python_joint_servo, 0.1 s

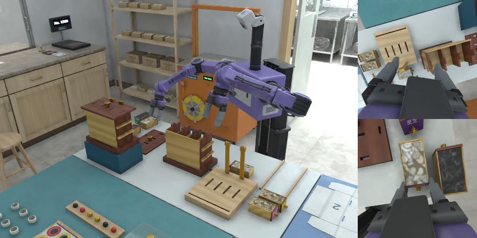R joints 65 77 102 99 -77 -63 7, 548 -383 38, 37 21 -91, 50 -87 0, 56. L joints 132 70 75 112 61 115 -173, 485 312 325, 32 2 -95, 7 -100 0, 94. Torso joints 719. Base. Camera 1122 1537 1009, -32 -84 -44, -93 38 -3
right.servo_j([1.131, 1.342, 1.776, 1.723, -1.339, -1.091, 0.125])
right.gripper.move(0.056)
left.servo_j([2.304, 1.214, 1.302, 1.956, 1.059, 2.006, -3.011])
left.gripper.move(0.094)
torso.move(0.719)
base.move(0.000, 0.000, 0.000)

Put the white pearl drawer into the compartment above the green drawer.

right.servo_j([1.138, 1.346, 1.778, 1.728, -1.333, -1.102, 0.130])
right.gripper.move(0.046)
